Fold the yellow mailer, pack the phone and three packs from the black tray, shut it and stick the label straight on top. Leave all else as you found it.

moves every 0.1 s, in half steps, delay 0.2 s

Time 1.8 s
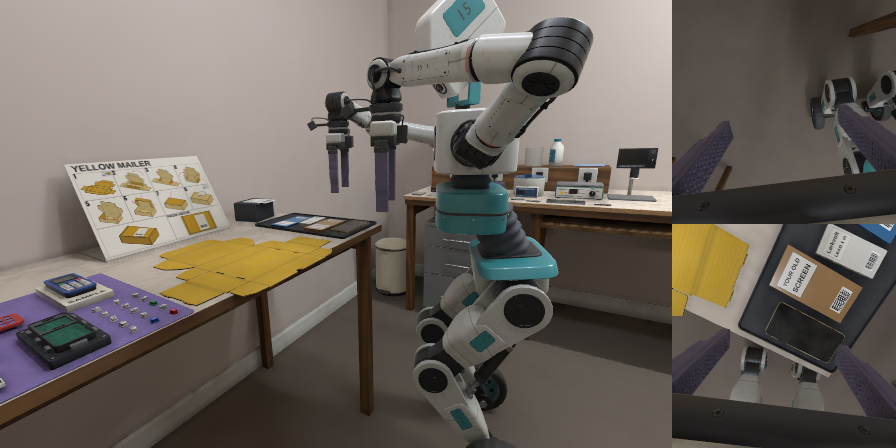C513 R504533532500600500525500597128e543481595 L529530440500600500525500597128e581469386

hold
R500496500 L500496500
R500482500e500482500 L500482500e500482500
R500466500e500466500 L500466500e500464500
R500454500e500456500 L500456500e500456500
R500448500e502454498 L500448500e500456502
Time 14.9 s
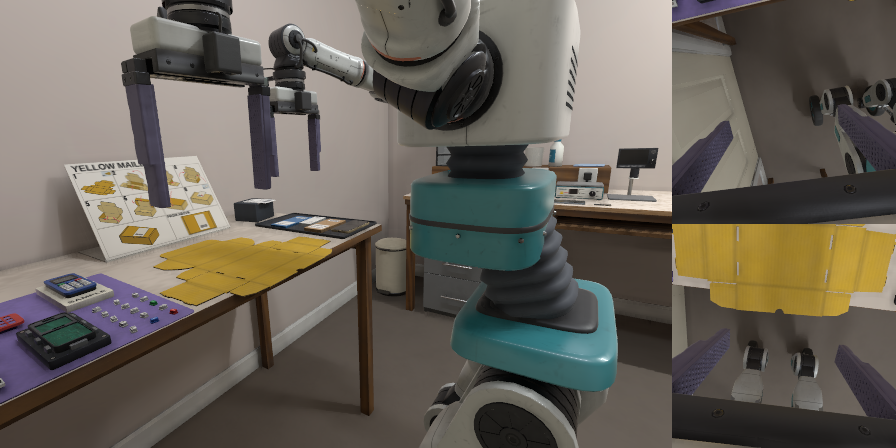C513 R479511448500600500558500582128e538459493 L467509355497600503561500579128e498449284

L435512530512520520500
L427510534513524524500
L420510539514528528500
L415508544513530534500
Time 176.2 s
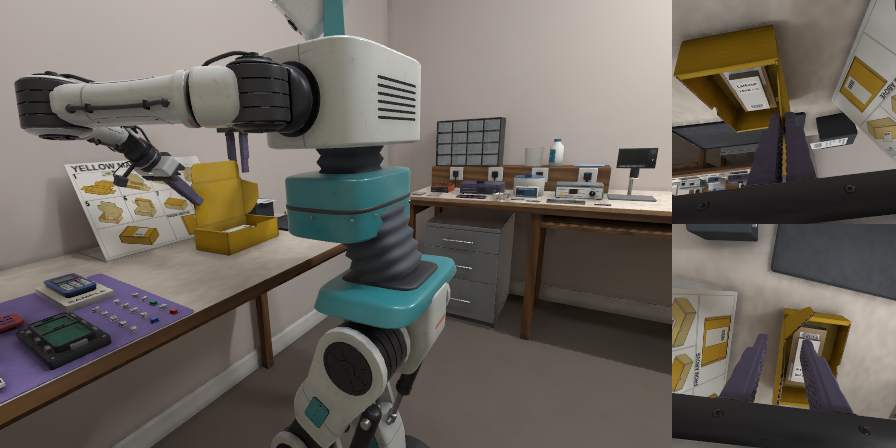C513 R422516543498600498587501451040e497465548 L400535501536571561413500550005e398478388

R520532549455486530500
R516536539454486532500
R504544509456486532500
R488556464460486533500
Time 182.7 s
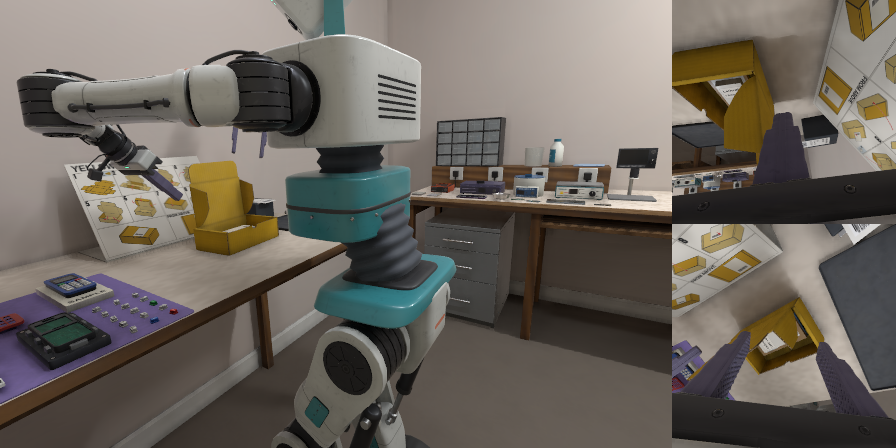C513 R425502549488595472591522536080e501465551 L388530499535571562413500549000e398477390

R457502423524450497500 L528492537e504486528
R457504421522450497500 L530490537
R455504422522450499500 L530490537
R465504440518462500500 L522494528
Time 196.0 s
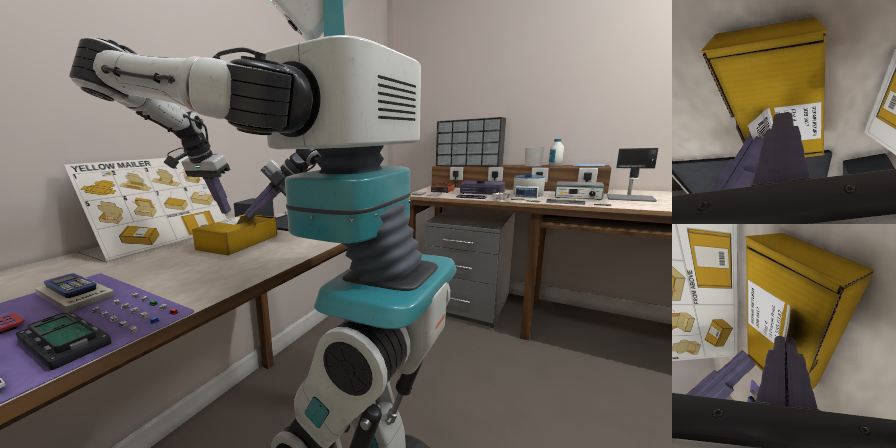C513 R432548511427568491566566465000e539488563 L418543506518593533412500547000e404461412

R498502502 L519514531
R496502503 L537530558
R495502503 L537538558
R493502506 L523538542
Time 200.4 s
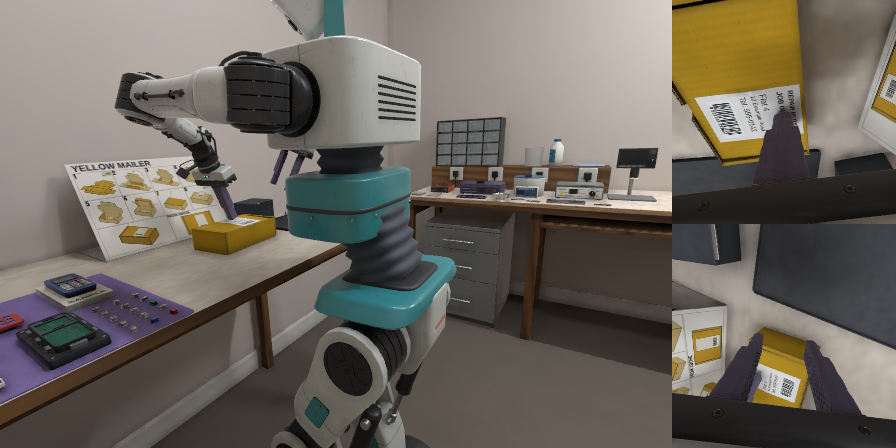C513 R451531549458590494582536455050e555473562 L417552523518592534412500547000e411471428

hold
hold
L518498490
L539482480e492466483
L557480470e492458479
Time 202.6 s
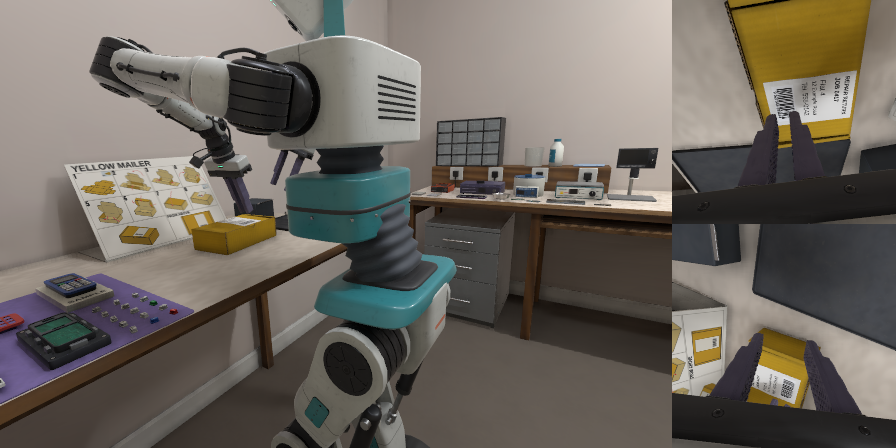C513 R451532549458590495582536455050e554473562 L430543510517593533412500547025e407458417

L447454450
L449460451e491486447
L467476470e496490470
Le498500492
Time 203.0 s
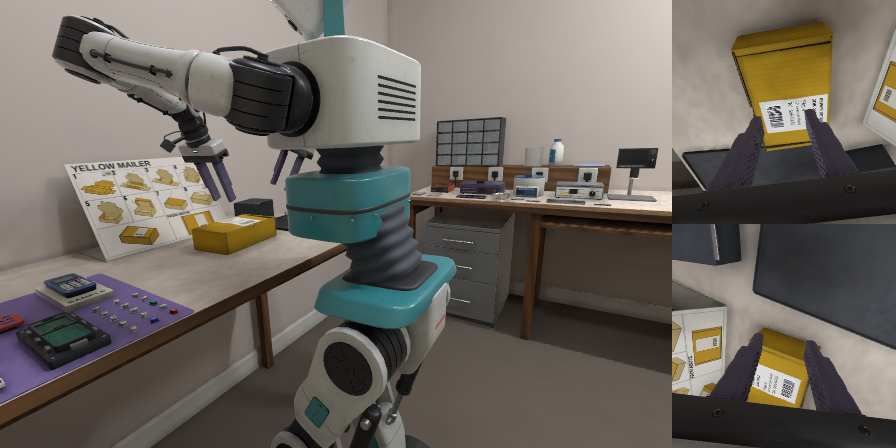C513 R451532549458590495582536455050e554473562 L418532499517593533412499547050e403454403

L500500502
hold
hold
hold
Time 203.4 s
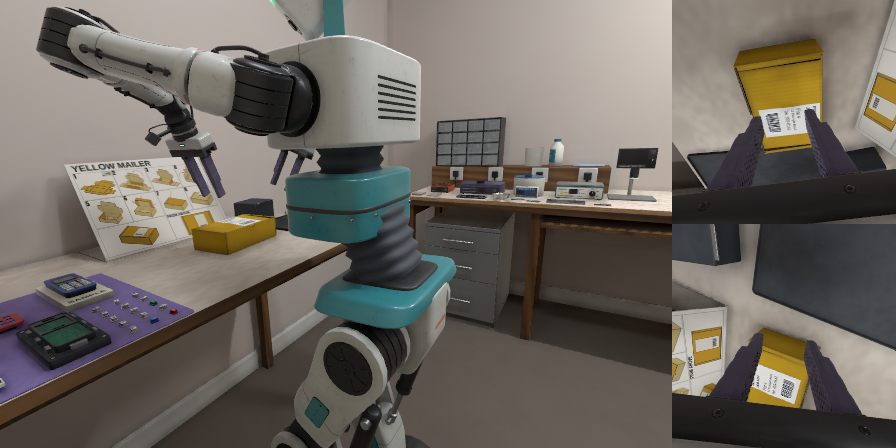C513 R451532549458591495582536455050e554473562 L414529495517593533412500547050e403453399

hold
hold
hold
hold
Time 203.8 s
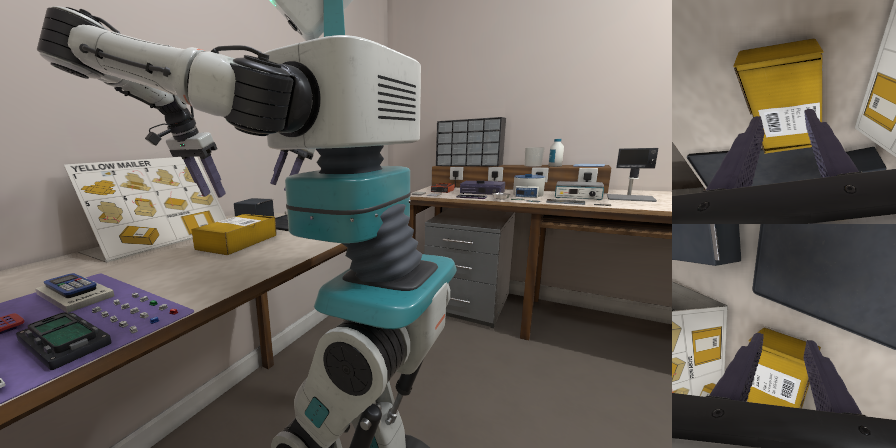C513 R451532549458591495582536455050e554473562 L414529495517593533412500547050e403453399

hold
hold
hold
hold
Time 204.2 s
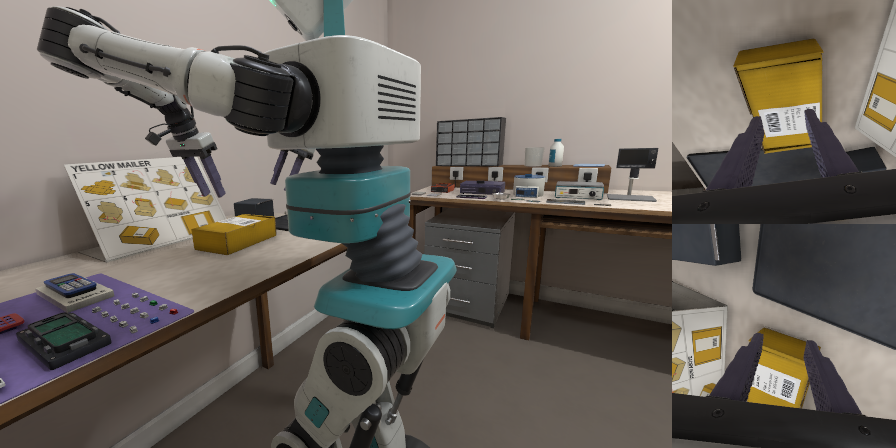C513 R451532549458591495582536455050e554473562 L414529495517593533412500547050e403453399

done
